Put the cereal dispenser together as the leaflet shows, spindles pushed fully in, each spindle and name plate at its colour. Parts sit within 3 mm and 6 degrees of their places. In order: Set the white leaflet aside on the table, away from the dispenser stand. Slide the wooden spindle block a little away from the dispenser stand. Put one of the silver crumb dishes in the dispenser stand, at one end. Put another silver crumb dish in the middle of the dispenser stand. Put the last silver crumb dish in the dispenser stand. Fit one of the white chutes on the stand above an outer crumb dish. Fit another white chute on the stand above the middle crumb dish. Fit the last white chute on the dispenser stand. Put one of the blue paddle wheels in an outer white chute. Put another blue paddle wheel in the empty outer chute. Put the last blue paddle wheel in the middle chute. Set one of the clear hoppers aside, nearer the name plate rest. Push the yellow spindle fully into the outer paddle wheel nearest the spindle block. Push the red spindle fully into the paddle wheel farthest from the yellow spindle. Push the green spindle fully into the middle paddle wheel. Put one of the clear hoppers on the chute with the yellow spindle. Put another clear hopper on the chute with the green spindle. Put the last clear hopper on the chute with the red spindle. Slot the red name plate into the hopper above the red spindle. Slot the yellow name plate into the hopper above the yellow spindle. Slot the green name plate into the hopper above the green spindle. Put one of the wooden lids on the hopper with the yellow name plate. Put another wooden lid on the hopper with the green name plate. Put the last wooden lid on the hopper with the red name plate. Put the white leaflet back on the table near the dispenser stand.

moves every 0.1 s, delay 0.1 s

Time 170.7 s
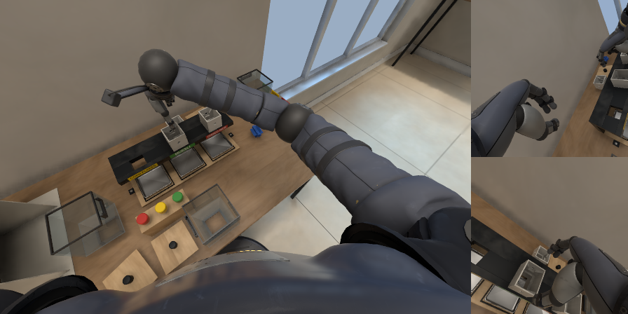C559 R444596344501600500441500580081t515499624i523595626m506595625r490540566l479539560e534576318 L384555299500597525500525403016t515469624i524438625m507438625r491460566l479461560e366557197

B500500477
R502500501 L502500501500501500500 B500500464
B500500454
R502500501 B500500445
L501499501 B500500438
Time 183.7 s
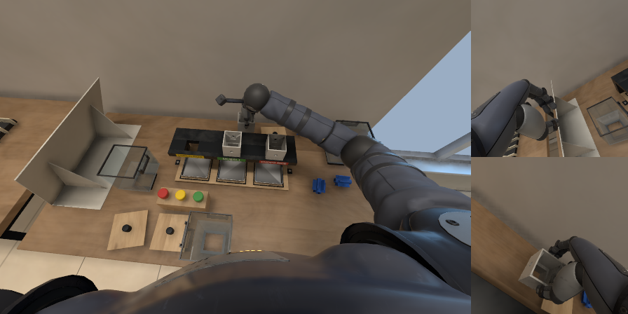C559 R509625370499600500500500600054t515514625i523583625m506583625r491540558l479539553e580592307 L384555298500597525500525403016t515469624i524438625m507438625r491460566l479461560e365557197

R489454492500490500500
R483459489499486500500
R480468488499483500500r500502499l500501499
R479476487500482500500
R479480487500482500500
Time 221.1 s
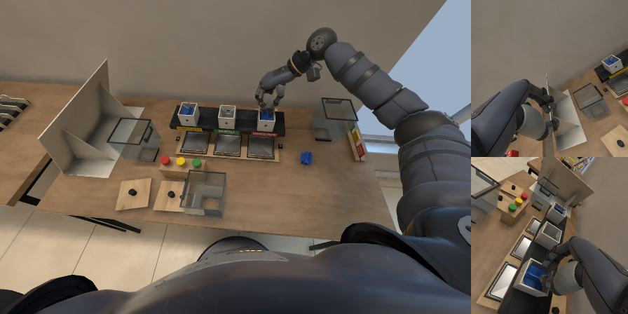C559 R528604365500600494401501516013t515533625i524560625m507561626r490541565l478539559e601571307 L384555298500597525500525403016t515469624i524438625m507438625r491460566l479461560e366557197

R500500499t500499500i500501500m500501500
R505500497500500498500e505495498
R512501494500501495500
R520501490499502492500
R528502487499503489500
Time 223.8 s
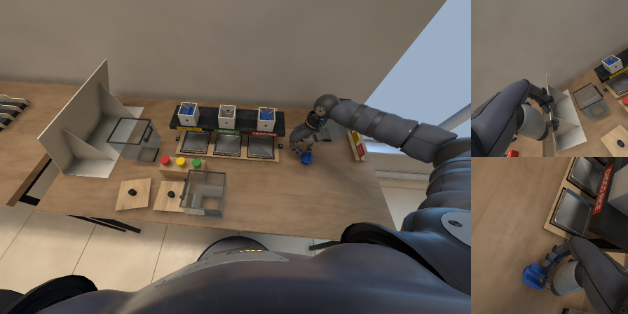C559 R570648346547587485417549527015t515532624i524561625m507562626r490540566l478539559e616574291 L384555298500597525500525403016t515469624i524438625m507438625r491460566l479461560e365557197

R507511498
R505509498
R503506499
R501503499
hold
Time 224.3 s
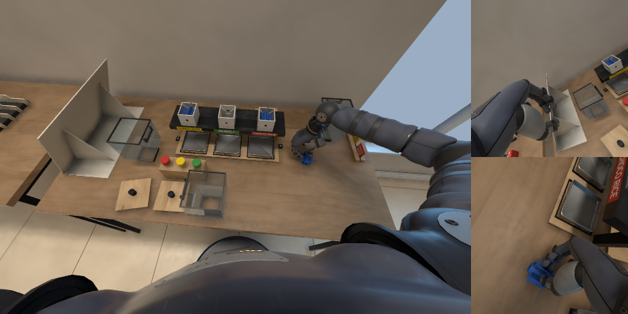C559 R572653345547587485417549527014t515532624i524561625m507562626r490540566l478539559e616575289 L384555298500597525500525403016t515469624i524438625m507438625r491460566l479461560e365557197

R500500500
hold
Rt500505500i500496500m500495500
Ri500495500m500494500
Rt500505500i500495500m500494500
Rt500505500i500495500m500494500
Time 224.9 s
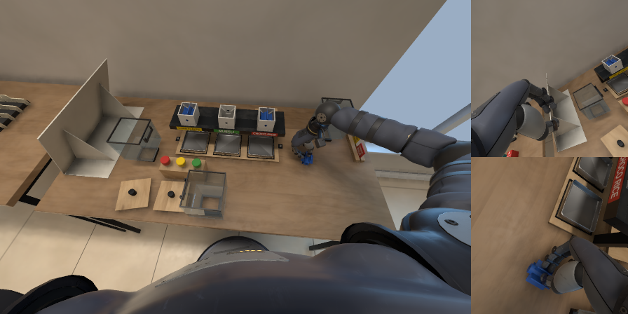C559 R572653345547587485417549527005t515536625i524557625m507556626r490540566l478539559e616575289 L384555298500597525500525403016t515469624i524438625m507438625r491460566l479461560e365557197

Rt500505500i500495500m500494500
Rt500505500i500495500
Rt501508497i499496498m499496497
Rt503524489i497491495m498490493r500501498l501500498
Rt505536479i496485491m498483488r500500497
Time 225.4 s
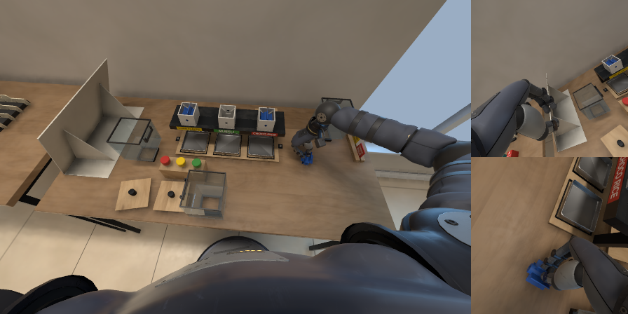C559 R572653345547587485417549527000t515539624i523553625m506553625r490540565l478539559e616575289 L384555298500597525500525403016t515469624i524438625m507438625r491460566l479461560e365557197

Rt505537478i496482491m498482489l501500497
Ri496481491m499481489r500500497
R500496500t505535480r500500497l501500497
R500490500
R498481501i494482491m498481488r500500497l500500498
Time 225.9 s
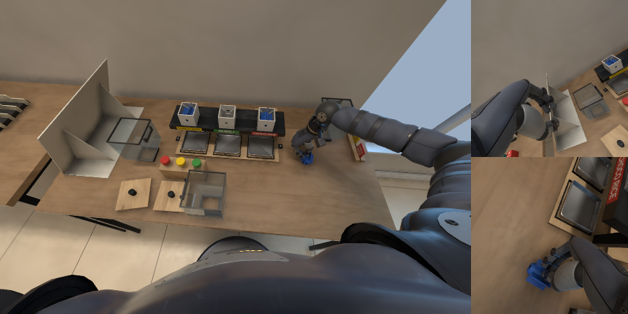C559 R572652345547587485417549527000t516541624i525552625m506553626r490540561l479539555e617575289 L384555298500597525500525403016t515469624i524438625m507438625r491460566l479461560e365557197

R496473501500500501500l500500498
R493464502500499502500
R489458503501499502500r500501498l500501498
R482456505501499503500
R475456507501498504500
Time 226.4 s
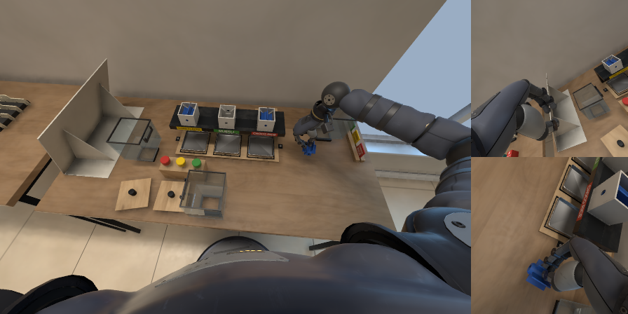C559 R568634346544589487416546527000t515541624i524553625m506553625r491540558l479540553e618570289 L384555298500597525500525403016t515469624i524438625m507438625r491460566l479461560e365557197

R471458508501497505500r499501499l500501499
R469460508501497505500e489491517
R468460509501498505500
R468460509501498506500r500501499l500501499
R468461509501498506500
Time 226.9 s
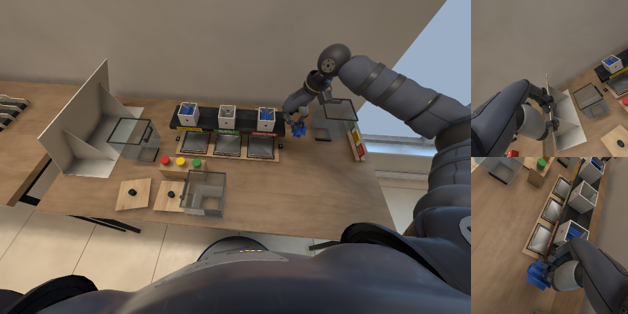C559 R551611351536593491410537524000t515541624i524553625m506553625r490542557l478541551e613565297 L384555298500597525500525403016t515469624i524438625m507438625r491460566l479461560e365557197

R466464510501497506500
R460474511502497507500
R455484513502496508500
R453492514502496509500
R452498514502496509500
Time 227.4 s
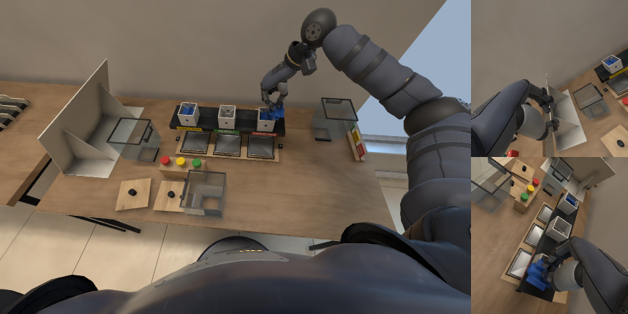C559 R529596358524597495405524519000t515541624i524553625m506553625r490542556l478542551e601564309 L384555298500597525500525403016t515469624i524438625m507438625r491460566l479461560e365557197

R452500513502496509500
R452500513502496509500e469504515
R453500513501497509500e469503513
R457501513501497508500e470503511
R464505510502497507500
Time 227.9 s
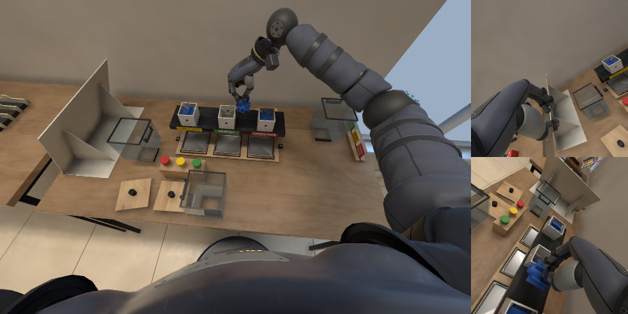C559 R502597365507600498401508512000t515541624i524553625m506553625r490542556l478542551e584567318 L384555298500597525500525403016t515469624i524438625m507438625r491460566l479461560e366557197

R472508508501498506500
R482509505501499504500
R491509503501499502500
R497506501
hold
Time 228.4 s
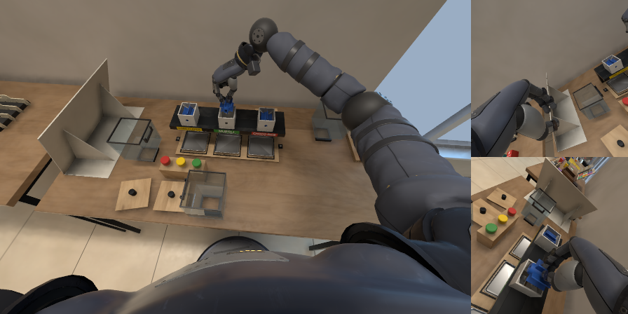C559 R490601368500600500400500509000t515541624i524553625m506553625r490542556l478542551e574570320 L384555298500597525500525403016t515469624i524438625m507438625r491460566l479461560e366557197

hold
Rt504535480i495481490r500501500l502497503
hold
hold
Rl501499502
Rl501499501
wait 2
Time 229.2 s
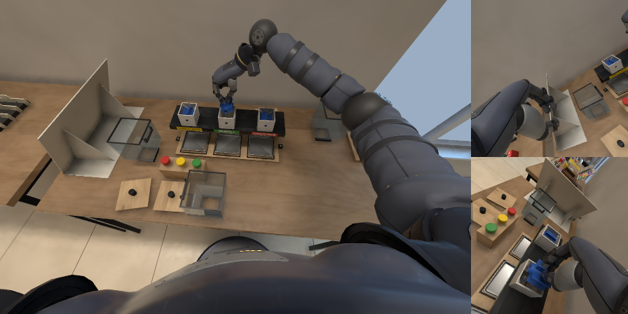C559 R490601368500600500400500509000t515541623i523553625m506553625r490543557l480538554e574570320 L384555298500597525500525403016t515469624i524438625m507438625r491460566l479461560e366557197

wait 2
R500504498505499500500
R500508496510498500500
R500510496509498499500
R500508498506499499500
R500507499
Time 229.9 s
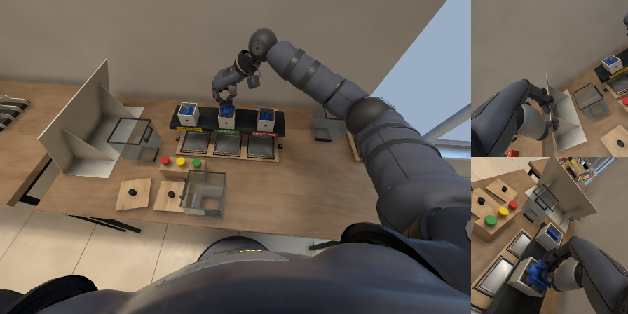C559 R490604368501599512400500506000t515541623i523553625m506553625r490543557l480538554e576572319 L384555298500597525500525403016t515469624i524438625m507438625r491460566l479461560e365557197

R500504499
R500502498
R500501496499500500500
R500501498496500501500
R500502502492500501500
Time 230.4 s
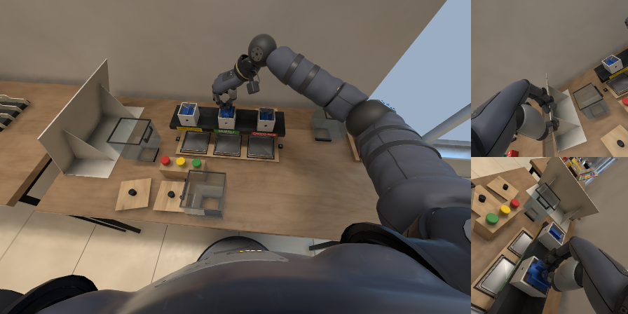C559 R490606366501599512400500506000t515541623i523553625m506553625r490543557l480538554e577574318 L384555298500597525500525403016t515469624i524438625m507438625r491460566l479461560e365557197

R500504504491500501500
R500505504493500501500
R500506502496500500500
R501505502498500500500
hold
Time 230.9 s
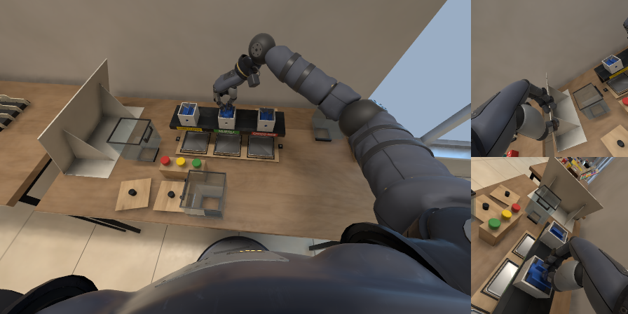C559 R490609368500600500400500507000t515541623i523553625m506553625r490543557l480538554e574574319 L384555298500597525500525403016t515469624i524438625m507438625r491460566l479461560e366557197

hold
hold
R500504500
R500509500
R500511500
R500510501
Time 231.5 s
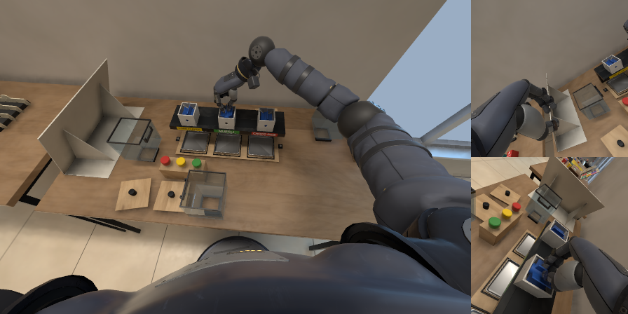C559 R490612368500600499400500507000t515541623i523553625m506553625r490543557l480538554e573576318 L384555298500597525500525403016t515469624i524438625m507438625r491460566l479461560e366557197

R500508501
R500505500
R500504499
hold
Rl499500501
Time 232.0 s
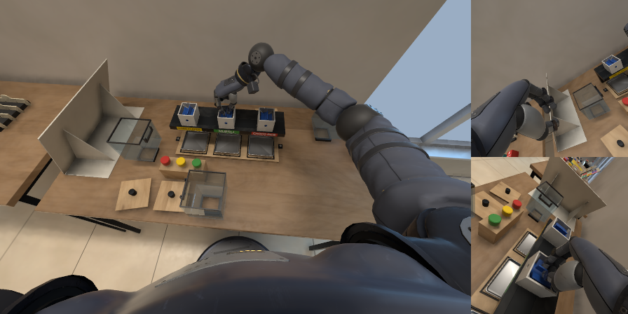C559 R490615368499600500400499507000t515541624i523553625m506552625r490543557l480538554e573577318 L384555299500597525500525403016t515469624i524438625m507438625r491460566l479461560e365557197

hold
Rt503527486i497485493m499486491
Rt501510497i499495498m500495498l501500500
Rt500499500i499501500m500501500l501500499
Rt500499499i499503500m501503500
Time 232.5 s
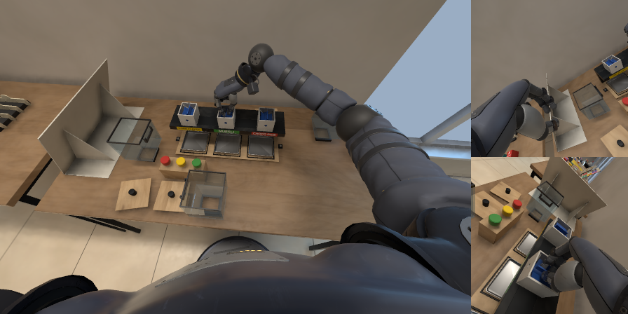C559 R490615368499600499400499507000t515539624i524553625m506552625r490543556l479538554e573577318 L384555298500597525500525403016t515469624i524438625m507438625r491460566l479461560e366557197

Rt500498499i499504500m500504500
Rt500497499i500505500m500505500
Rt500496500i499505500m501508501r500498503l500500503
Rt500496500m501509501r500499503
R499499500t500495501m501511502r500498507
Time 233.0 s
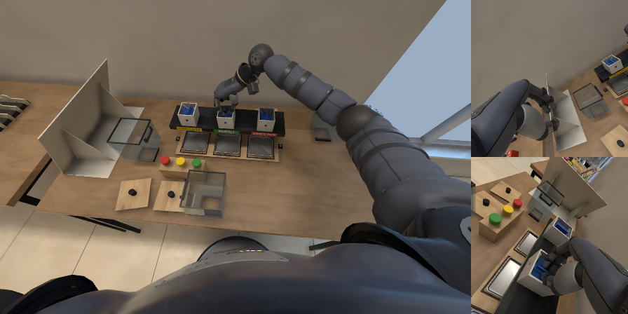C559 R490615368499600499400499507005t515537623i523559625m506554623r490542558l479538556e573577318 L384555298500597525500525403016t515469624i524438625m507438625r491460566l479461560e365557197

R499496500t500494502i501501501m501511503l501500502
R499492500t500493502m501512503r500500504
R499487500t500495501i500501500m500508502r500499504l500501503
R499482500t500501500m500500501r500500502
R500480500m499496500l500501501
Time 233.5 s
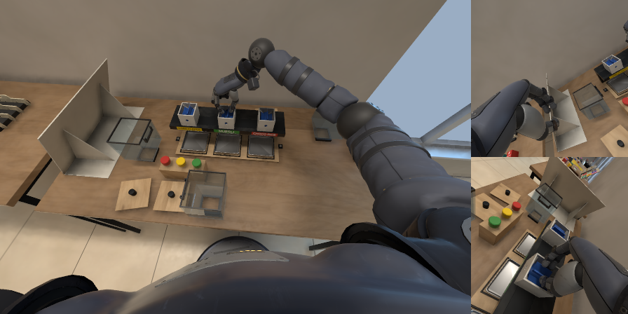C559 R490609368499600499400499507017t515531624i523560625m507565626r490540565l479538559e573575319 L384555298500597525500525403016t515469624i524438625m507438625r491460566l479461560e366557197

R501482500m500495500r500500501
R501489500
Ri500499500
hold
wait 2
R499501497500502499500t500496500i500505500m500505500
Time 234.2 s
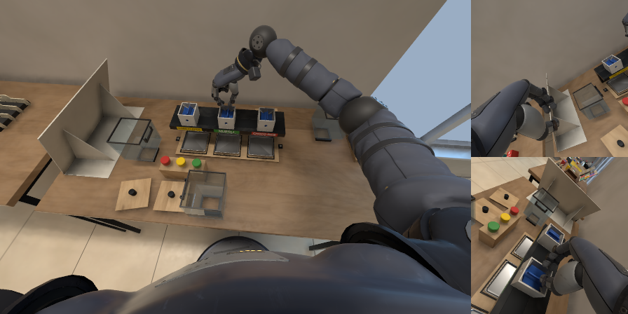C559 R490605368499600499400499507012t515533624i523560625m507560626r490540566l479539559e573573319 L384555298500597525500525403016t515469624i524438625m507438625r491460566l479461560e366557197

R498501494500505499500t500495500
R497500489500508499500e509499498
R497500486500511499500e512499497
R496500482499514498500
R495502479499517498500
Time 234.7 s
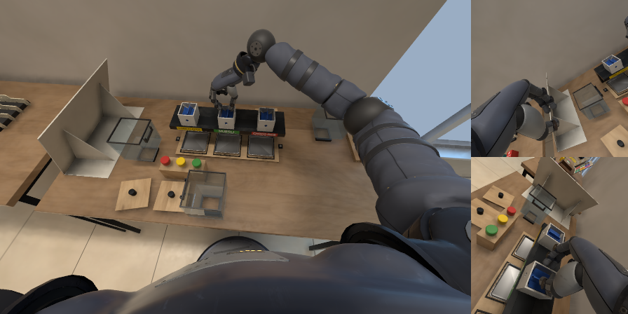C559 R489605364501600499402501518022t515528624i523565625m507565626r490540566l479539559e576572318 L384555298500597525500525403016t515469624i524438625m507438625r491460566l479461560e366557197

R495502478499518498500
R494502477499518498500
R494502477499518498500
R495502477499518498500
R495503477498518498500
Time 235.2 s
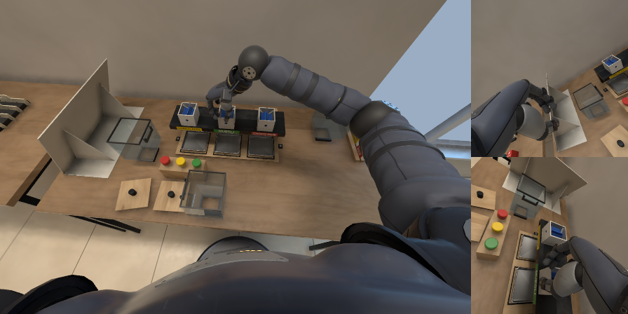C559 R486606350505600496415506552022t515528624i523565625m507565626r490540566l479539559e579574317 L384555298500597525500525403016t515469624i524438625m507438625r491460566l479461560e366557197

R494504477498517498500
R494504478498517498500
R494503478498518498500
R495504478498518498500
R495504477498518498500e484503503
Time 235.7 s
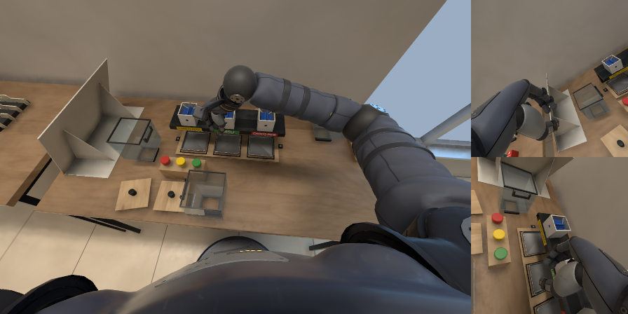C559 R483608339506599492435510575022t515528624i523565625m507565626r490540566l479539559e575577317 L384555298500597525500525403016t515469624i524438625m507438625r491460566l479461560e366557197

R495504478498518499500
R494503478498518499500
R494504478498518499500
R495504477498517499500
R495504477497517499500e479501502
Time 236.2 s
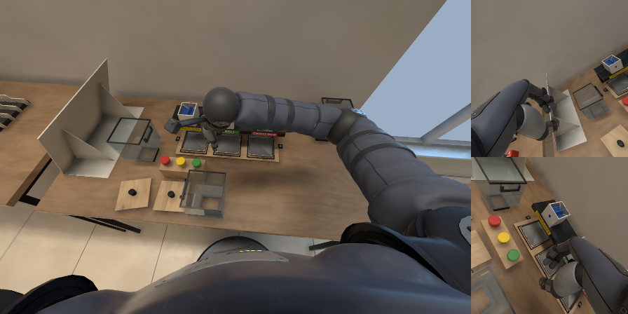C559 R480610326504599486465514592022t515528624i523565625m507565626r490540566l479539559e565580318 L384555298500597525500525403016t515469624i524438625m507438625r491460566l479461560e365557197

R495504478497518499500e480494504
R496503479497517499500e480493504
R496503480497516499500e481494503
R496503483498514500500e484493503
R497502486499511500500e488490504
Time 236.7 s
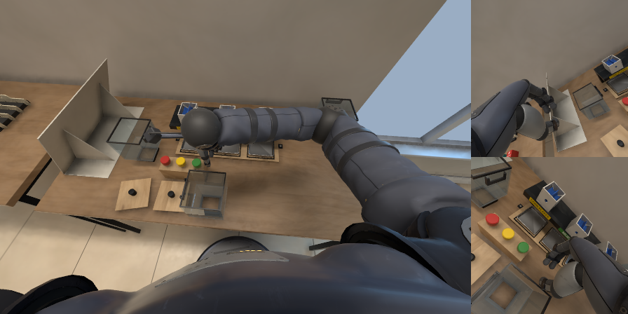C559 R478612314500598481496519598022t515528624i523565625m507565626r490540566l479539559e555579319 L384555298500597525500525403016t515469624i524438625m507438625r491460566l479461560e366557197

R498502490499507500500e490493502
R499501494499505500500e495495502
R500501497
hold
hold
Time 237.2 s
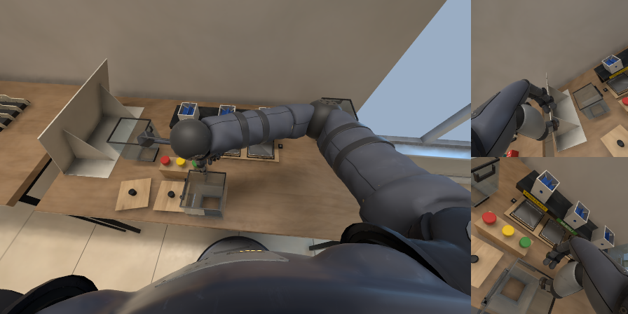C559 R477613309498598480509521597022t515528624i523565625m507565626r490540566l479539559e550576321 L384555298500597525500525403016t515469624i524438625m507438625r491460566l479461560e366557197

R500506500e502495502
R500512500e502490503
R500517500e503489504
R500519499499500499500e501491503
R500519500e500491503
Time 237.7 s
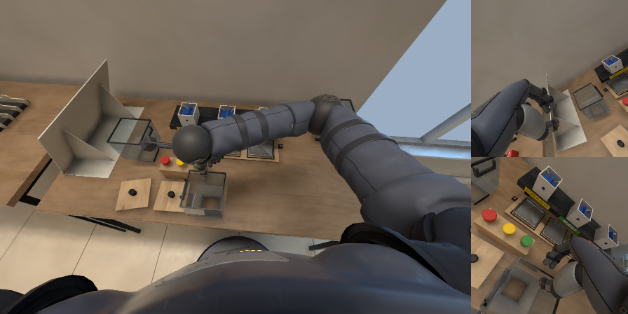C559 R476618309498598479509521597022t515528624i523565625m507565626r490540566l479539559e551573322 L384555298500597525500525403016t515469624i524438625m507438625r491460566l479461560e366557197

R500517500e500491503
R501513500e500497501
R500509500e501501500
hold
hold
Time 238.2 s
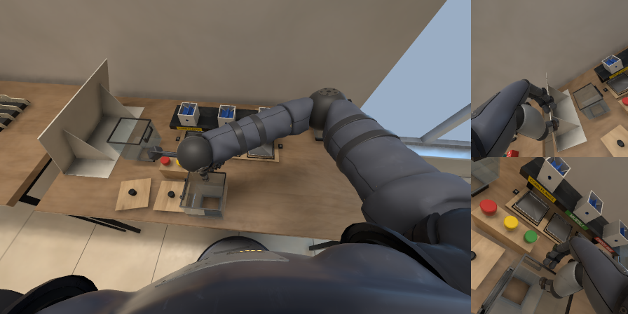C559 R477626309498598479509521597022t515528624i523565625m507565626r490540566l479539559e551570322 L384555298500597525500525403016t515469624i524438625m507438625r491460566l479461560e366557197

hold
Rt500505500i500496500m500494500
hold
Rt500505500m500494500
Rt500505500i500496500m500494499
Rt500504500i500496500m500494499
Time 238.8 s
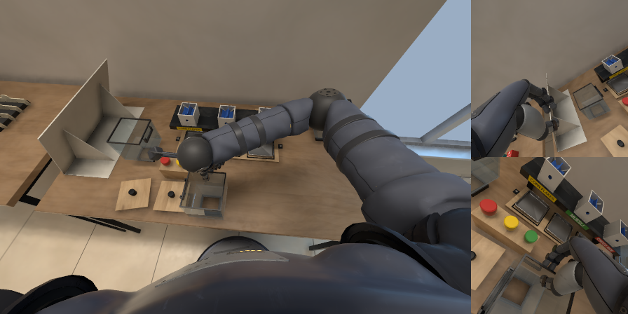C559 R476626309498598479509521597013t515533624i523561625m507560626r490540566l479539559e551570322 L384555298500597525500525403016t515469624i524438625m507438625r491460566l479461560e366557197

Rt500504500i500496500m500494500
Rt500504500i500496500m500498500
Rt500504500i500496500m500501500
Rt500505500i500496500
Rt500505500i500495500
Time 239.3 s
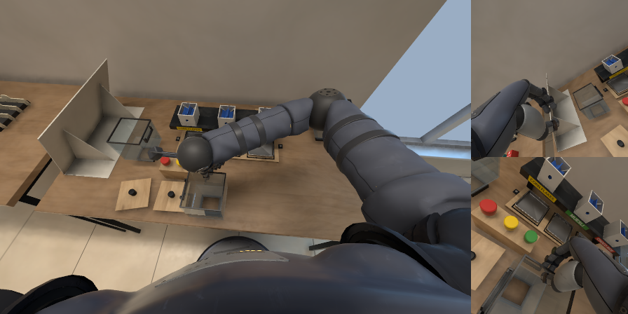C559 R476626309498598479509521597002t515538625i523555625m507556626r490540566l479539559e551570322 L384555298500597525500525403016t515469624i524438625m507438625r491460566l479461560e366557197

Rt500507497i499497498m499495498r500500499
Rt502522490i498490495m499488495r500500497l500501498
Rt504535480i496484491m498483490l501500497
Rt505537478i496482491m498482490r500500497l501500497
R501497500r500500497l501500498
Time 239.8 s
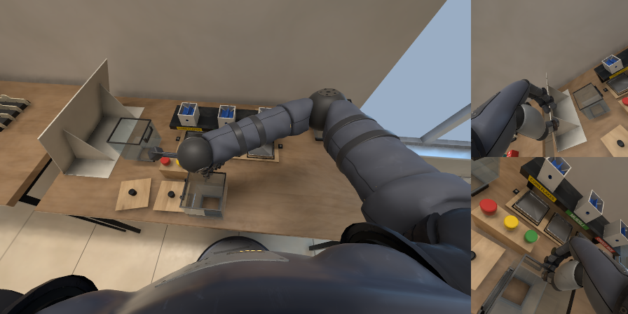C559 R477626309498598479509521597000t515541624i523554625m507554625r490540564l479539558e551570322 L384555298500597525500525403016t515469624i524438625m507438625r491460566l479461560e366557197

R502493500500499500500l500500498
R507488502500498501500r500500497l500500498
R515485504500496501500r500500497l500500498
R526486508499492500500
R536491512499489500500t505536479m497482489r499501497l500501498
